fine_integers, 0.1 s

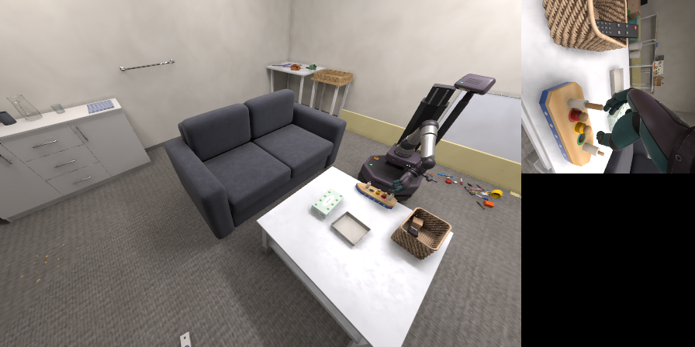R 740 54 587, 11 -61 -79, 96 27 -7, 41, tips 15 19 124, 23 75 126, 6 75 125, -10 41 66, -22 39 60. Base. Camera 1915 5 1475, -51 -53 -67, -70 71 -3
73972,5448,58732,15433,20783,-6102,4122,1507,1869,12426,2342,7479,12579,647,7503,12518,-1017,4071,6576,-2157,3922,5967,0,0,0

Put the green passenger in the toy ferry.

73367,5421,59319,15436,20782,-6108,4116,1517,1858,12428,2339,7487,12577,671,7474,12512,-1020,4025,6576,-2145,3939,5950,9,6,-4
